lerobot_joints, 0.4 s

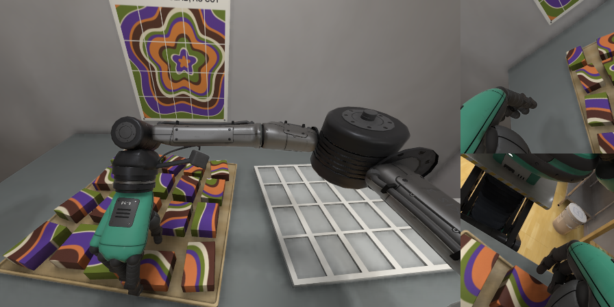R joints 107 8 -93 88 132 -87 -90, 345 92 55, 1 0 -100, -98 22 -1, 44, tips 15 6 124, 15 87 125, 6 44 74, -10 40 67, -21 39 60. L joints 126 92 -81 118 89 -87 26, 444 385 225, 0 0 -100, -100 -1 0, 96, tips 15 12 123, 21 -106 124, 4 -106 125, -13 -107 122, -28 -104 102. Torso joints 185. Base. Head -10 23. Camera 180 -16 389, 81 -16 -56, -17 -98 3
{"right_j1.pos": 106.7, "right_j2.pos": 8.0, "right_j3.pos": -93.5, "right_j4.pos": 87.6, "right_j5.pos": 131.9, "right_j6.pos": -86.9, "right_j7.pos": -90.1, "right_grip.pos": 46, "right_thumb_x.pos": 15.1, "right_thumb_y.pos": 6.0, "right_thumb_z.pos": 124.5, "right_index_x.pos": 15.1, "right_index_y.pos": 87.1, "right_index_z.pos": 125.5, "right_middle_x.pos": 6.1, "right_middle_y.pos": 43.9, "right_middle_z.pos": 74.4, "right_ring_x.pos": -9.9, "right_ring_y.pos": 39.9, "right_ring_z.pos": 66.5, "right_little_x.pos": -21.1, "right_little_y.pos": 38.9, "right_little_z.pos": 59.7, "left_j1.pos": 125.8, "left_j2.pos": 92.1, "left_j3.pos": -80.6, "left_j4.pos": 117.6, "left_j5.pos": 88.7, "left_j6.pos": -87.0, "left_j7.pos": 26.0, "left_grip.pos": 100, "left_thumb_x.pos": 15.1, "left_thumb_y.pos": 12.0, "left_thumb_z.pos": 123.1, "left_index_x.pos": 21.1, "left_index_y.pos": -105.7, "left_index_z.pos": 124.2, "left_middle_x.pos": 4.0, "left_middle_y.pos": -106.2, "left_middle_z.pos": 125.3, "left_ring_x.pos": -12.5, "left_ring_y.pos": -106.9, "left_ring_z.pos": 121.5, "left_little_x.pos": -28.1, "left_little_y.pos": -104.4, "left_little_z.pos": 102.2, "t1.pos": 185.4, "forward.pos": 0.0, "left.pos": 0.0, "turn_left.pos": 0.0, "pan.pos": -10.0, "tilt.pos": 22.9}

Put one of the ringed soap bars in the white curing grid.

{"right_j1.pos": 105.4, "right_j2.pos": 8.0, "right_j3.pos": -94.1, "right_j4.pos": 87.6, "right_j5.pos": 130.7, "right_j6.pos": -86.1, "right_j7.pos": -90.5, "right_grip.pos": 46, "right_thumb_x.pos": 15.1, "right_thumb_y.pos": 6.1, "right_thumb_z.pos": 124.5, "right_index_x.pos": 15.1, "right_index_y.pos": 87.1, "right_index_z.pos": 125.5, "right_middle_x.pos": 6.2, "right_middle_y.pos": 43.4, "right_middle_z.pos": 74.7, "right_ring_x.pos": -10.8, "right_ring_y.pos": 40.0, "right_ring_z.pos": 66.0, "right_little_x.pos": -20.6, "right_little_y.pos": 38.7, "right_little_z.pos": 60.4, "left_j1.pos": 125.8, "left_j2.pos": 92.1, "left_j3.pos": -80.6, "left_j4.pos": 117.6, "left_j5.pos": 88.7, "left_j6.pos": -87.0, "left_j7.pos": 26.0, "left_grip.pos": 100, "left_thumb_x.pos": 15.1, "left_thumb_y.pos": 12.0, "left_thumb_z.pos": 123.1, "left_index_x.pos": 21.1, "left_index_y.pos": -105.7, "left_index_z.pos": 124.2, "left_middle_x.pos": 4.0, "left_middle_y.pos": -106.2, "left_middle_z.pos": 125.3, "left_ring_x.pos": -12.5, "left_ring_y.pos": -106.9, "left_ring_z.pos": 121.5, "left_little_x.pos": -28.1, "left_little_y.pos": -104.4, "left_little_z.pos": 102.2, "t1.pos": 185.4, "forward.pos": 0.0, "left.pos": -0.1, "turn_left.pos": 0.0, "pan.pos": -10.0, "tilt.pos": 22.9}
